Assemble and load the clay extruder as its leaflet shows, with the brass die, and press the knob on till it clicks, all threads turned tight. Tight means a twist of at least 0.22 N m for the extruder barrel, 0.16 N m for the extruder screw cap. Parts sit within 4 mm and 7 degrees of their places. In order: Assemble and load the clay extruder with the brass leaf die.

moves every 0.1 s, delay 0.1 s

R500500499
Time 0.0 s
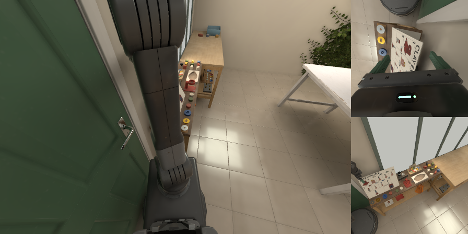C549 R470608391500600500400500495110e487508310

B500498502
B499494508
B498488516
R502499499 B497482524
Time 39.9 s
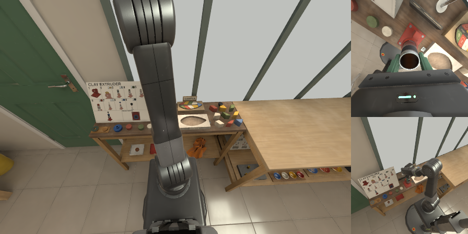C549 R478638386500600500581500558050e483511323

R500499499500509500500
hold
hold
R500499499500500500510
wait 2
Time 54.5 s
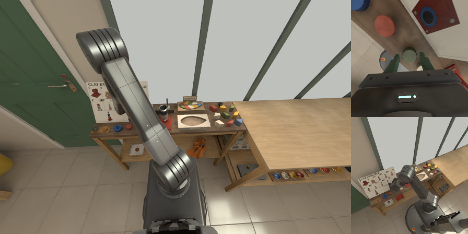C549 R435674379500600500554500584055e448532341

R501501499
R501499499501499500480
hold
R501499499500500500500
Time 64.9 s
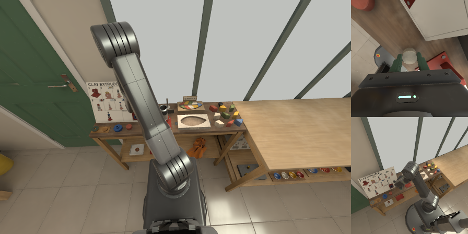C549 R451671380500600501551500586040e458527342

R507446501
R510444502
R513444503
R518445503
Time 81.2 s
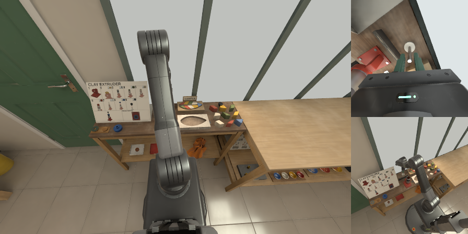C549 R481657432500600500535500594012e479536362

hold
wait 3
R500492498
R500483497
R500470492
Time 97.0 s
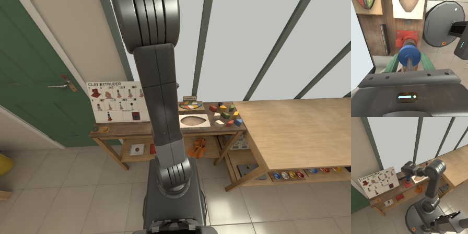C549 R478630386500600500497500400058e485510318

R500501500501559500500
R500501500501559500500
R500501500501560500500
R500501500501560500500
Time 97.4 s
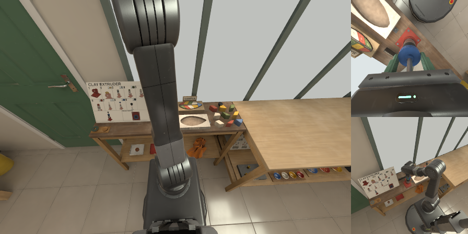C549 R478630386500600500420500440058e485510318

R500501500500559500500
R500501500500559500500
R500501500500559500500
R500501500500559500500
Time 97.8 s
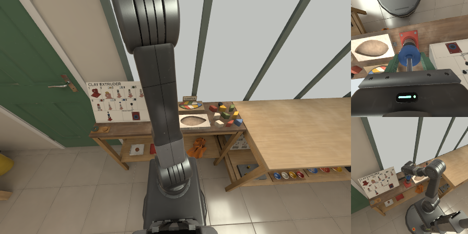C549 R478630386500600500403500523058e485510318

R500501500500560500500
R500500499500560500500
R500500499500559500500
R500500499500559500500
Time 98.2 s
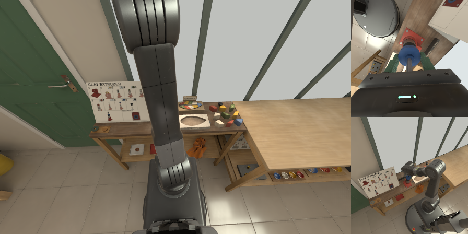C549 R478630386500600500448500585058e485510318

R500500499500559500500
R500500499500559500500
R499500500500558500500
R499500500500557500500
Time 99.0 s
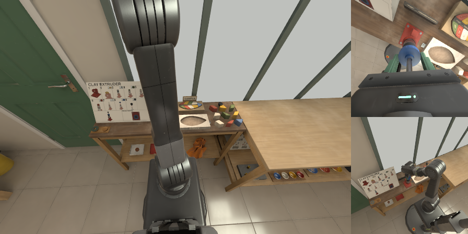C549 R478631386500600500585500553058e485510318

hold
hold
R500499499500500500500
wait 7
R500499499500500500510
hold
hold
hold
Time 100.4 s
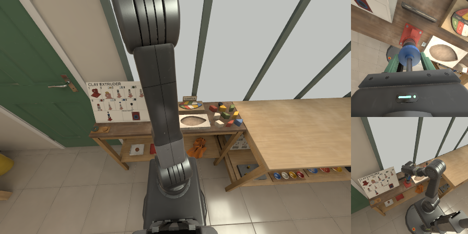C549 R478631386500600500586500552058e485510318

hold
hold
R500500500500497500500
R500501500500483500500
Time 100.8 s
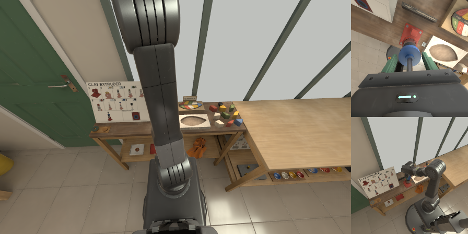C549 R478630386500600500585500553068e485510318

R500501500500468500500
R500500500500455500500
R500499500500446500500
R500500500500442500500
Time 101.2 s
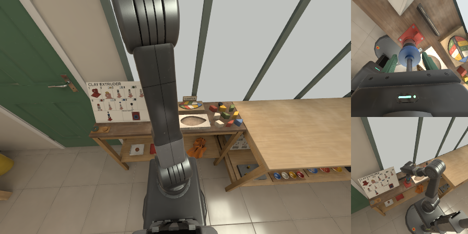C549 R478631386500600500546500589068e485510318

R500500499500442500500
R501500499500442500500
R501499499500441500500
R500499499500441500500
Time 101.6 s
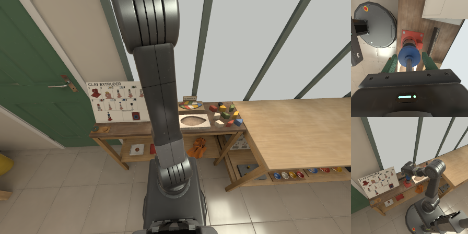C549 R478631386500600500450500587068e485510318

R500499499500441500500
R500500500500442500500
R501500500500442500500
R501500500500441500500
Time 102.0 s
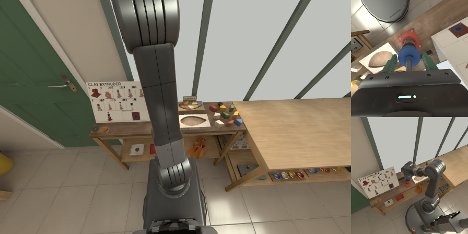C549 R478631386500600500404500527068e485510318

R500499499500441500500
R500499499500442500500
R500499499500442500500
R500500499500442499500
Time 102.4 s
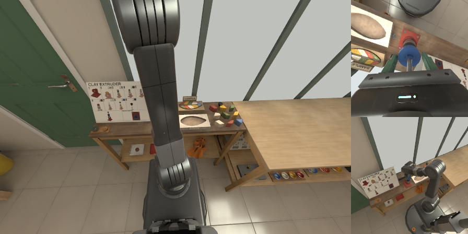C549 R478631386500600500418500442068e485510318

R500500500500441499500
R501500500500441500500
R501499499500442500500
R500499499500442500500
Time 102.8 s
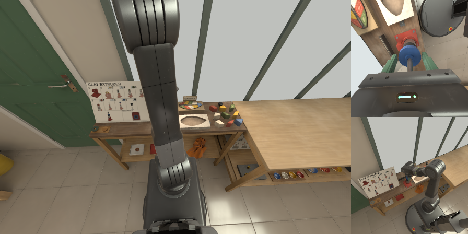C549 R478631386500600500504500400068e485510318

R500500499500441500500
R500500499500441500500
R501499499500442500500
R500499500501442500500
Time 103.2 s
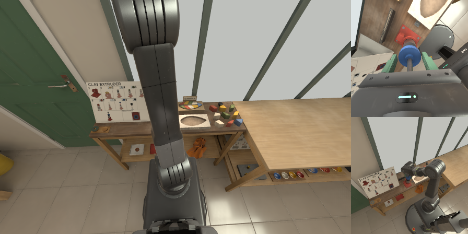C549 R478631386500600500573500432068e485510318

R500500500501444500500
R500500499500452500500
R501500499500464500478
R501499500500481500500
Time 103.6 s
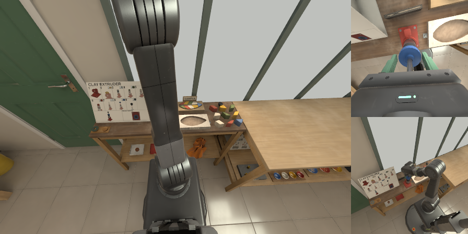C549 R478631386500600500600500508068e485510318

R500499499500494500500
hold
hold
hold
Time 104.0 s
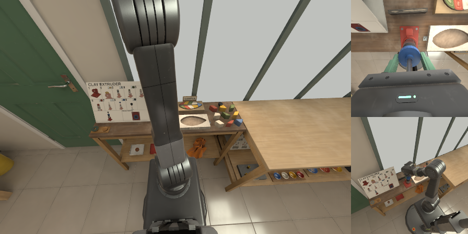C549 R478631386500600500599500514059e485510318

R500500500500504500500
R500500500500516500500
R500500500500531501500
R500500500500545501500
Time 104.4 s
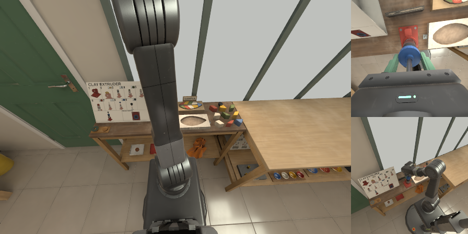C549 R478631386500600500599500489059e485510318

R500500500500554500500
R500500500500558501500
R500500500500559501500
R500500500500559500500
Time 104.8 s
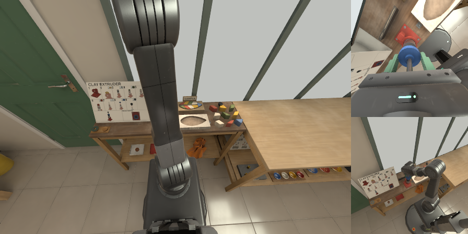C549 R478631386500600500557500418059e485510318

R500500500501558500500
R499500500501558500500
R499500500500559500500
R500500500501559501500
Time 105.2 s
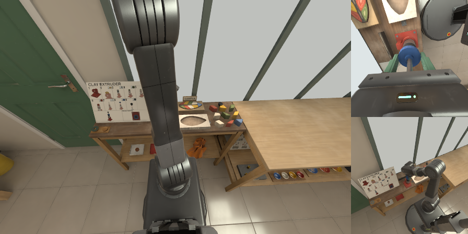C549 R478631386500600500472500404059e485510318

R500500500501559500500
R500500500500559500500
R500500500500558500500
R500500500501558500500
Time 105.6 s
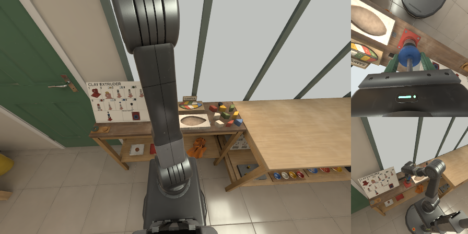C549 R478631386500600500413500451059e485510318

R500500500501559500500
R500499500500559500500
R500499500500555500500
R500499500500540500500
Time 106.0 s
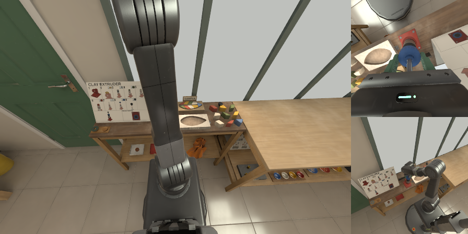C549 R478631386500600500407500537059e485510318

R500499500500526500500
R500499500500520500500
R500499500500519500500
R500499500500520500500
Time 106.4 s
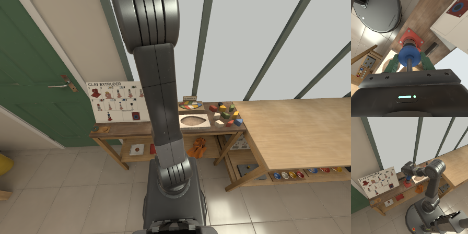C549 R478631386500600500432500573059e485510318

R500499500500523500500
R500499500500537500500
R500499500500551500500
R500499500500557500500
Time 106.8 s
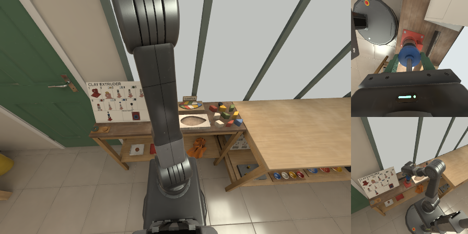C549 R478631386500600500471500596059e485510318

R500499500500559500500
R500499500500559500500
R500499500500556500500
R500499500500548500500
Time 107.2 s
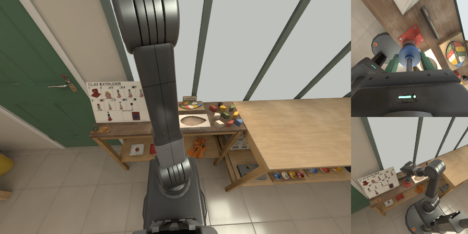C549 R478631386500600500555500583059e485510318

R500499500500536500500
R500499500500519500500
R500499500500506500500
hold
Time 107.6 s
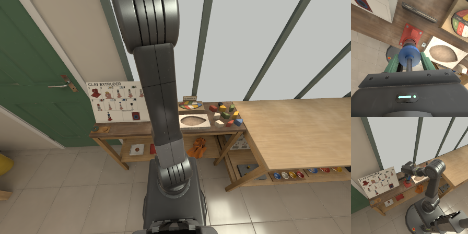C549 R478631386500600500585500552059e485510319

hold
R500499500500500500510
hold
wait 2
R500500499500496500500
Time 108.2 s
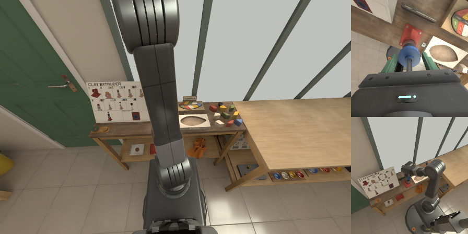C549 R478631386500600500586500551069e485510318

R500500498500483500500
R501500498500468500500
R501499499500455500500
R500499500500446500500
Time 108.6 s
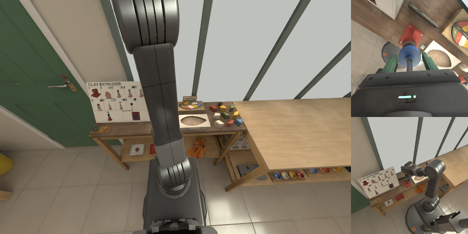C549 R478631386500600500570500571069e485510318

R500500500500442500500
R500500499500442500500
R501499499500442500500
R501499499500441500500
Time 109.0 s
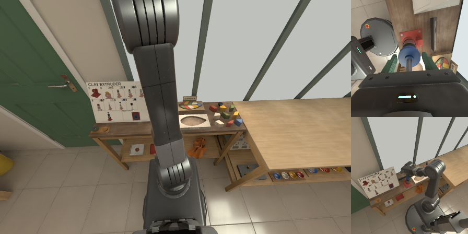C549 R478631386500600500482500598069e485510318

R500500499500441500500
R500500499500442500500
R500500499500442500500
R500499500500441500500
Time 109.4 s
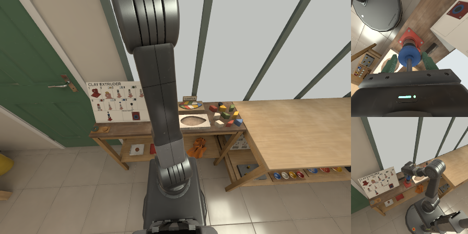C549 R478631386500600500418500557069e485510318

R501499500500441500500
R501500499500442500500
R500500499500442500500
R500499499500441499500
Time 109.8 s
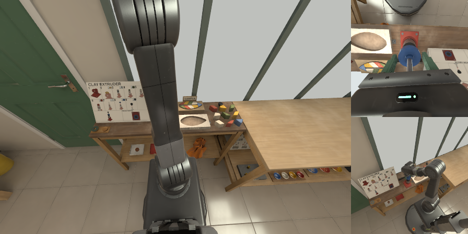C549 R478631386500600500408500462069e485510318

R500499500500441499500
R500500499500442500500
R500500499500442500500
R501499499500441500500
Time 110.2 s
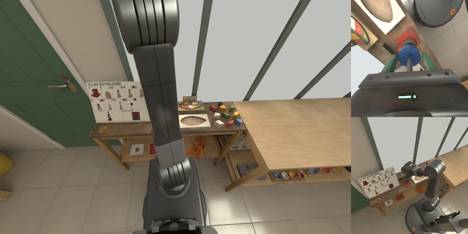C549 R478631386500600500461500408069e485510318

R501499500500441500500
R500500500500442500500
R500500499500442500500
R500499499501441500500
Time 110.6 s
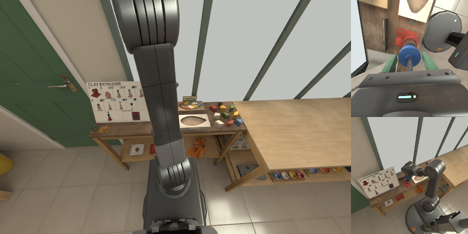C549 R478631386500600500547500412069e485510318

R501499499501441500500
R501500499500444500500
R500500500500453500500
R500499500500464500478
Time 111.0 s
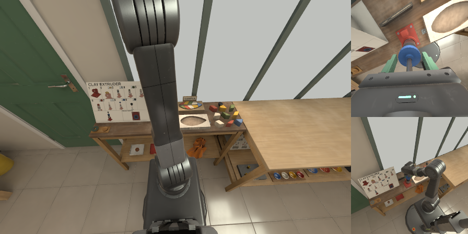C549 R478631386500600500599500488069e485510318

R500499499500480500500
hold
hold
hold
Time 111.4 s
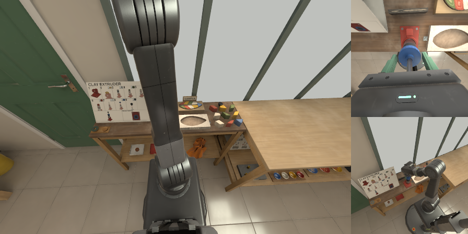C549 R478631386500600500599500514060e485510318

hold
R500500500500504500500
R500500500500516500500
R500500500500531500500
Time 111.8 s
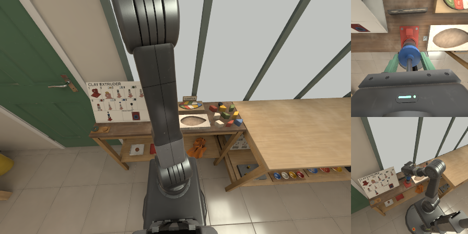C549 R478631386500600500600500508059e485510318

R500500500500545500500
R500500500500554500500
R500500499500558500500
R500500499500559500500
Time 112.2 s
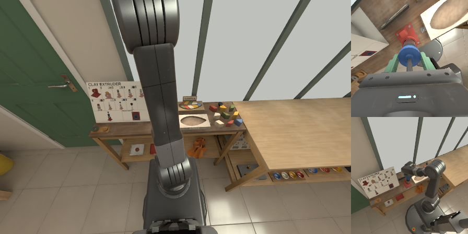C549 R478631386500600500581500441059e485510318

R500500499500559500500
R500500499500558501500
R500500500500558501500
R500500500500559500500
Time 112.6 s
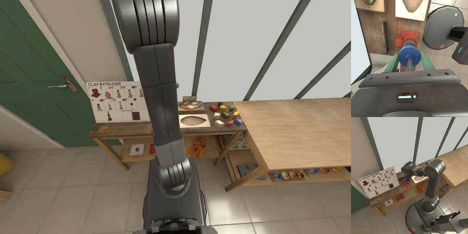C549 R478631386500600500516500401059e485510318

R500500499500559500500
R500500499500559500500
R500500499500558500500
R500500499500558500500
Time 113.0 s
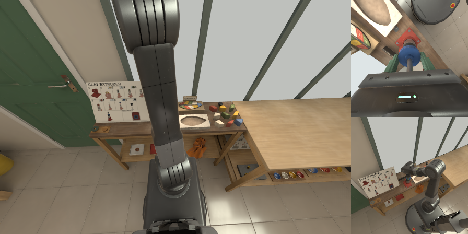C549 R478631386500600500426500433059e485510318

R500500499500559500500
R500500499500559500500
R500500499500558500500
R500500499500558500500
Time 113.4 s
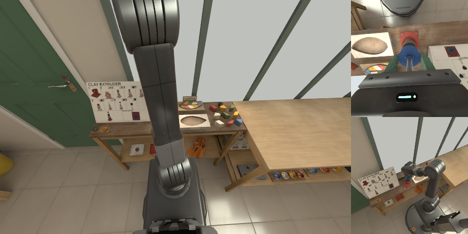C549 R478631386500600500400500505059e485510318

R500500499500559500500
R500500499500559500500
R500500499500559500500
R500500499500558500500
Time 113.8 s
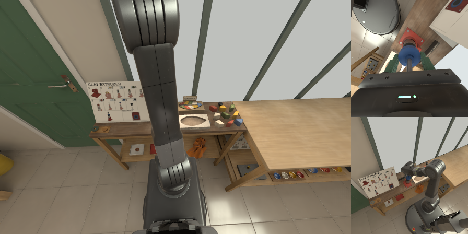C549 R478631386500600500450500587059e485510318

R500500499500558500500
R500500499500559500500
R500499499500559500500
R500499500500556500500
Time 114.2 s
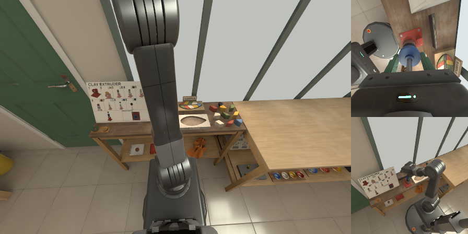C549 R478631386500600500536500593059e485510319

R500499500500548500500
R500499500501536500500
R500499500501519500500
R500499500500506500500
